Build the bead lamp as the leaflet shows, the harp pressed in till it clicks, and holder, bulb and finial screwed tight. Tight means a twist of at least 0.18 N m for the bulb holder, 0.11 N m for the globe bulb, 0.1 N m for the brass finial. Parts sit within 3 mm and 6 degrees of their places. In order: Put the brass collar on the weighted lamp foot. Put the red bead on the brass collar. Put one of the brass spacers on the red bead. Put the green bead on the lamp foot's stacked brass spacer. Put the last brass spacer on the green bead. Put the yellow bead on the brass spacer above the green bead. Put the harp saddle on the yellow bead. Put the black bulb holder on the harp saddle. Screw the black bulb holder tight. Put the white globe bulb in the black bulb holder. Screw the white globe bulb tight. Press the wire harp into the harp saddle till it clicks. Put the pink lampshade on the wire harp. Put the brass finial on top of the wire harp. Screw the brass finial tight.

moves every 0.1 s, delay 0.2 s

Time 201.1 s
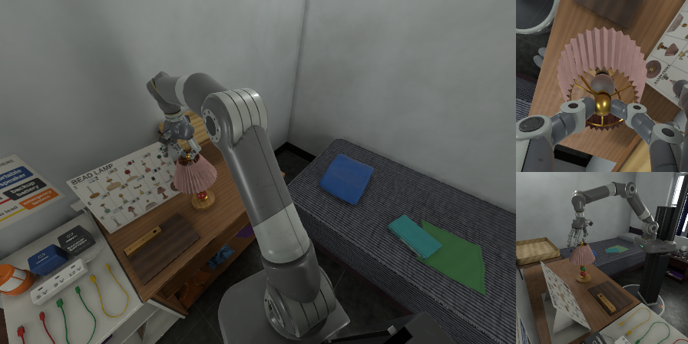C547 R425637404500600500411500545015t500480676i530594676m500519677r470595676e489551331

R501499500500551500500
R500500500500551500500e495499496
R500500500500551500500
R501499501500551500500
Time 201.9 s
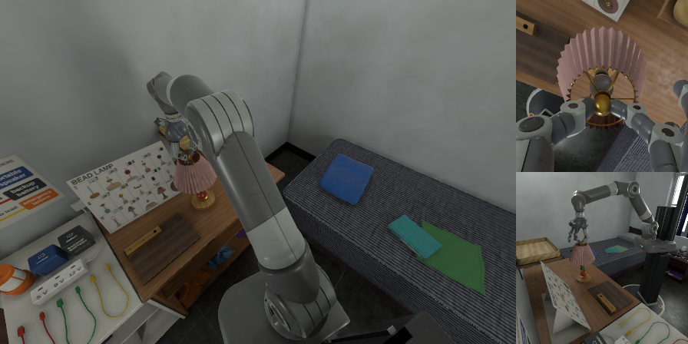C547 R425637404500600500546500589015t500480676i530594676m500519677r470595676e482550325

R500499500500551500500
R500499501500551500500
R501499501500551500500
R501499500500551500500
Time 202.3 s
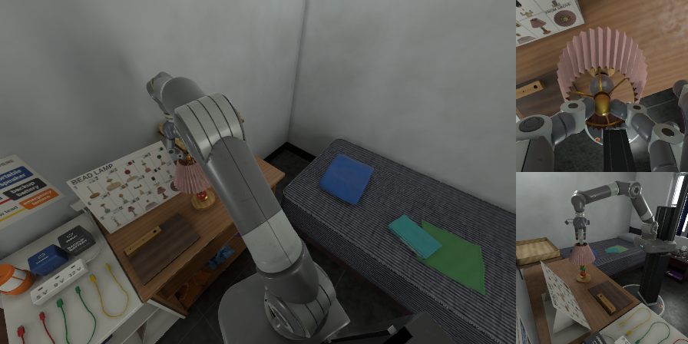C547 R425638404500600500595500530015t500480676i530594676m500519677r470595676e478550322

R501500500500551500500
R501499500500551500500
R501499500500548500500
R501499500500529500500
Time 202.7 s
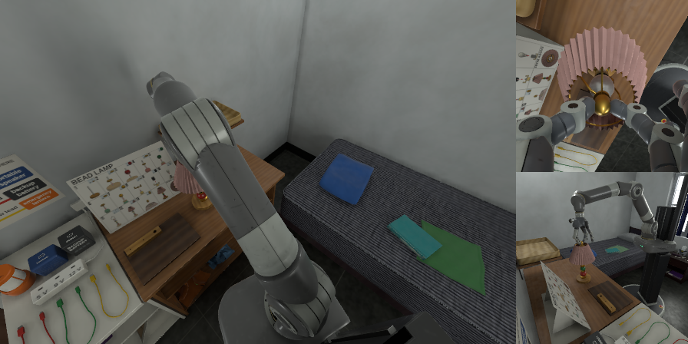C547 R425638404500600500589500454015t500480676i530594676m500519677r470595676e474552320

R501499500500509500500
hold
hold
R501499500501500500500t500513495m500480492
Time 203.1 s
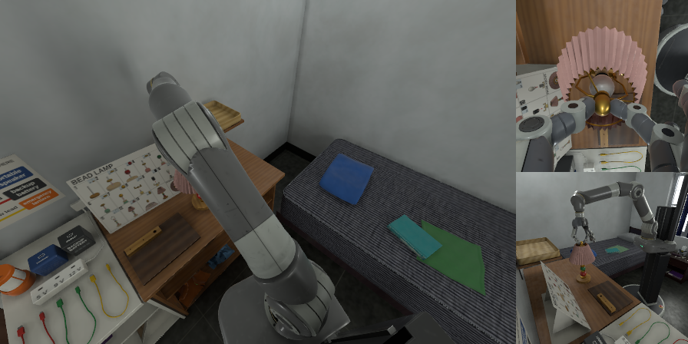C547 R425638404500600500566500425015t500480676i530594676m500519677r470595676e471553318

Rt500501500m500499500
R501499500500500500500t500498500m500501500
Rt500498500m500502500
Rt500497499m500503499
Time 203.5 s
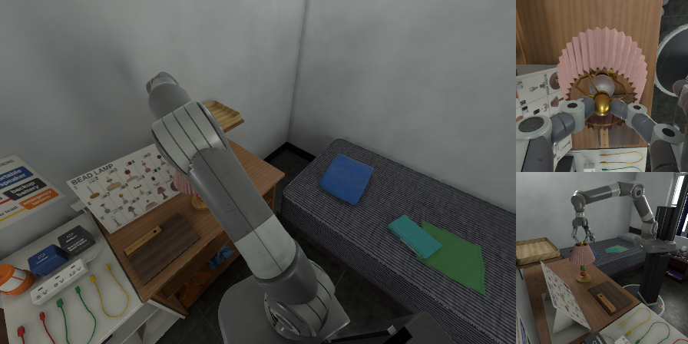C547 R425637404500600500566500425018t500479676i530594676m500520678r470595676e471552318

R500500500t500494500i500509496m500506500r500508496
Rt500494500i500517491m500505500r500516491
Ri500517490r500517490
Rt500498500i500516489r500516489
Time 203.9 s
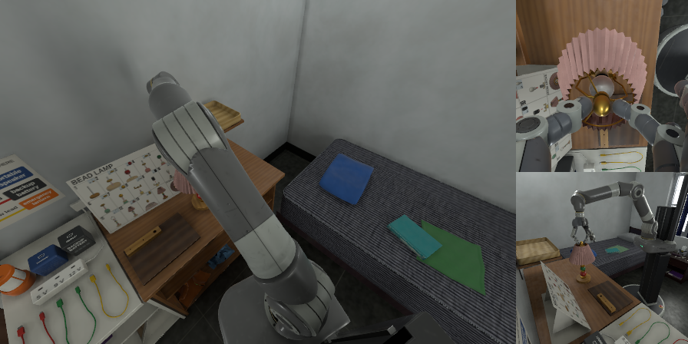C547 R425637404500600500566500425027t500474676i530599674m500524678r470599674e471552318

Ri500514490r500512491
R500500500500488500500i500510492r500509493
R500500500500467500500i500506495
R501500500500453500500i500503497r500504498
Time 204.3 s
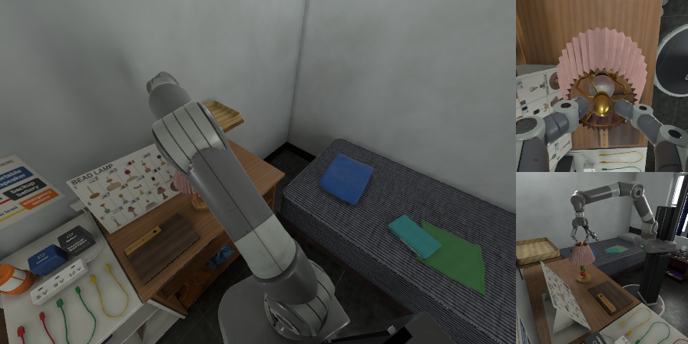C547 R425637404500600500568500427031t500471676i530620661m500526678r470618662e471552318

R500500500500448500500r500503498
R500499500500448500500r500502498
R500499500500448500500r500501499
R500499500500448500500i500501500
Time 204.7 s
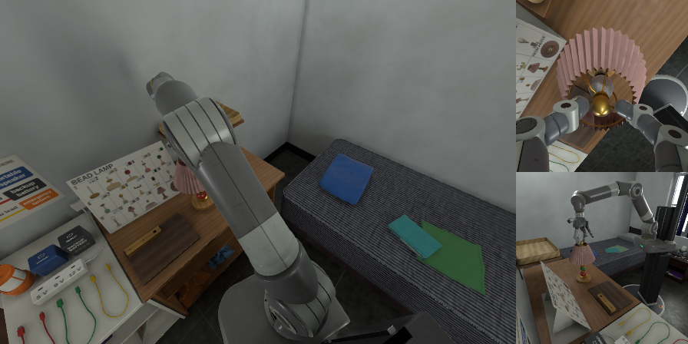C547 R425638404500600500599500489031t500471676i530624657m500526678r470624658e474551320

R500500500500448500500
R500500500499448500500
R501500500499449500500
R501499500500449501500
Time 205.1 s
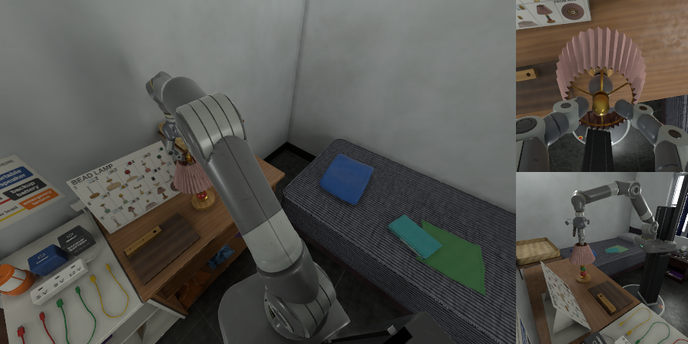C547 R425637404500600500577499564031t500471676i530625657m500526678r470625657e479551323

R500499499500448501500
R500499499500448500500
R500500500500449500500
R500500501500449500500
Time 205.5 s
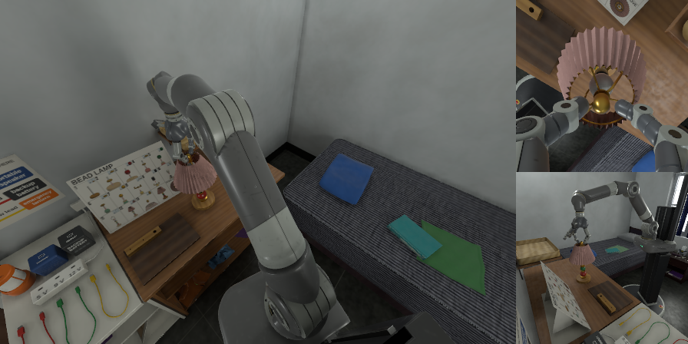C547 R425637404500600500508500600031t500471676i530625657m500526678r470625657e483550326

R501500500500450500500
R500500500500451500500
R500499500500451500500e510502508
R500499500500451500500
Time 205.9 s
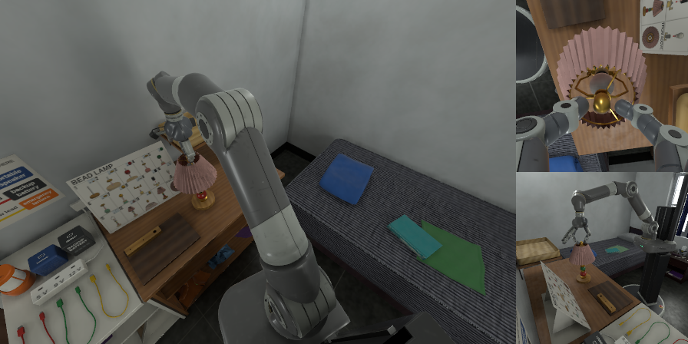C547 R425637404500600500435500576031t500471676i530625657m500526678r470625657e486550328

R501500500500451500500
R500500500500450500500
R500500500500451500500
R500500501500451500500
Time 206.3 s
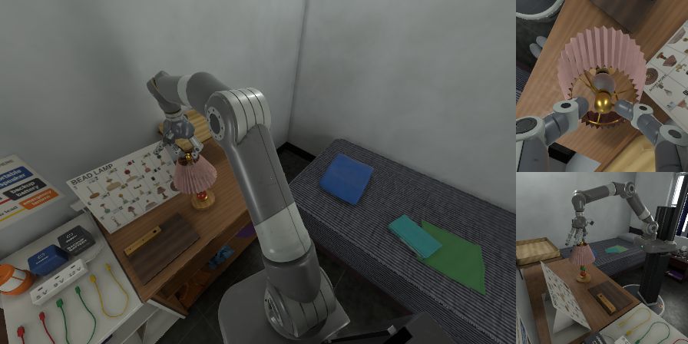C547 R425637404499600500401499510031t500471676i530625657m500526678r470625657e490551331

R500499500500451500500
R500499500500451500500
R500500500501451500500
R500500500501450500500
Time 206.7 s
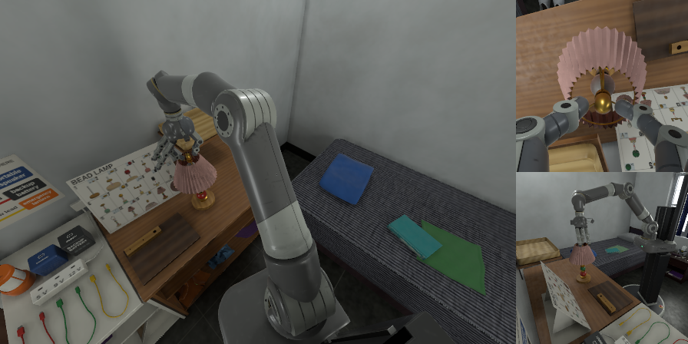C547 R425637404500600500421499439031t500471676i530625657m500526678r470625657e493552334

R500500500500450499500
R500500500500452499500
R500500501500468500500
hold
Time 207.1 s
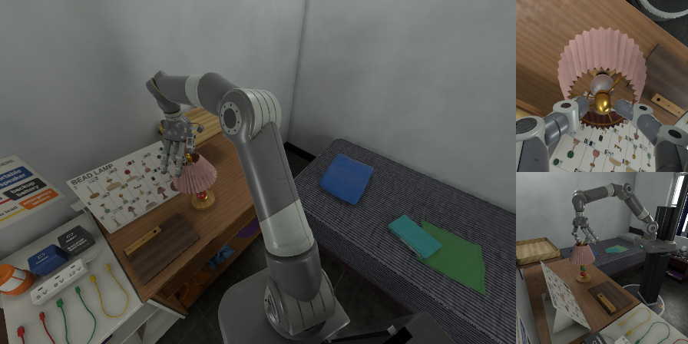C547 R425637404500600500485500401031t500471676i530625657m500526678r470625657e495553336

hold
R500500499
R500500499500500500500t500503500m500498500
Rt500505500m500496500
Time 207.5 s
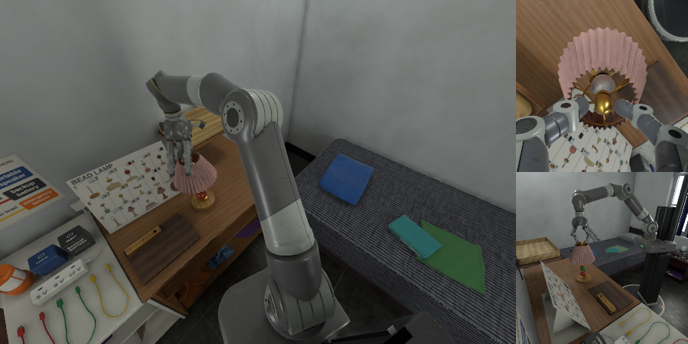C547 R425637404500600500504500400031t500471676i530625657m500526678r470625657e496553337

Rt500505500m500496500
Rt500505500m500496500
Rt500505500m500496500
Rt500505500m500496500
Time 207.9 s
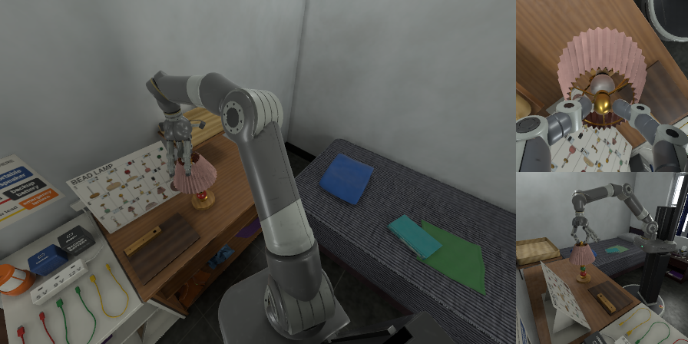C547 R425637404500600500505500400023t500476676i530625657m500522678r470625657e496553337

Rt500502500m500499500
Rt500507497i500498502m500489496r500498502
Rt500516493i500495505m500475489r500493506
Rt500525488i500492506m500463481r500493506
R501499500500501500500i500492507r500492506
R501499500500517500500t500524489i500492506r500492506
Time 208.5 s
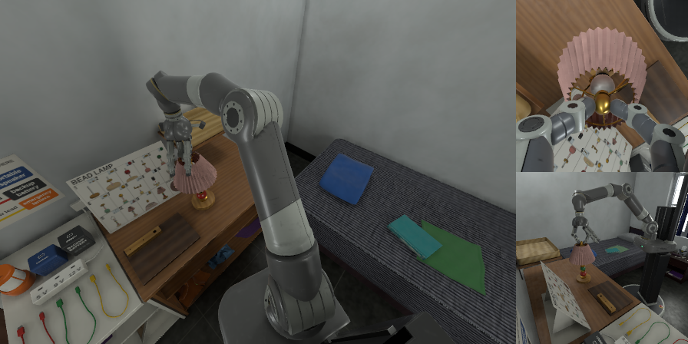C547 R425637404500600500504500400016t500480675i530621660m500519677r470621660e496553337

R500499500500537500500i500492506r500492506
R500499500500547500500i500492505r500492505
R500499500500549500500i500492505m500464481r500492505
R500499500500550500500i500492505r500492505
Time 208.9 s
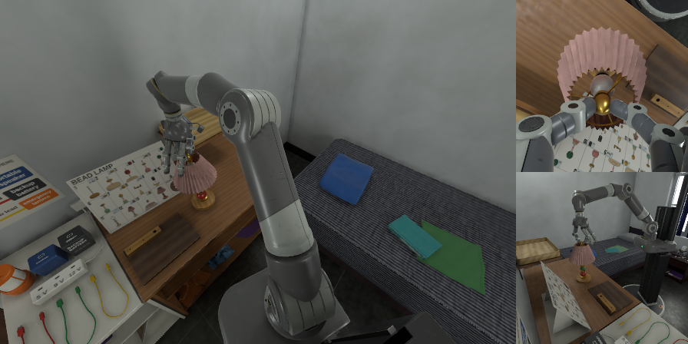C547 R425637404500600500468500405015t500481675i530611668m500519677r470611667e495553336

R500499500500550500500i500492504r500492505
R500499500500549500500i500494503r500492504
R500499501500549500500e496498496
R500499501500550500500i500495502
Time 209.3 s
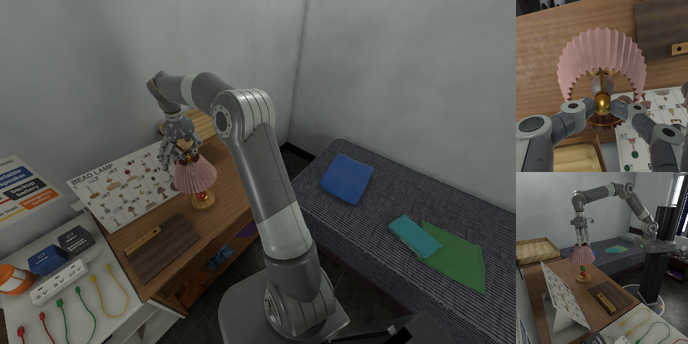C547 R425637404500600500411500454015t500481675i530601674m500519677r470602673e492552334

R501499501500550500500r500497501
R500499500500549499500
R501499500500549499500
R501499501501550500500
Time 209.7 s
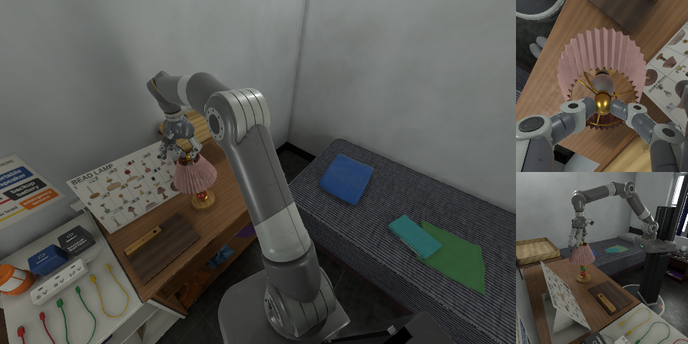C547 R425637404500600500404500528015t500481675i530596676m500519677r470596676e490551332

R501499501501550500500
R501499500500549500500
R500499500500549500500
R501499500500549500500
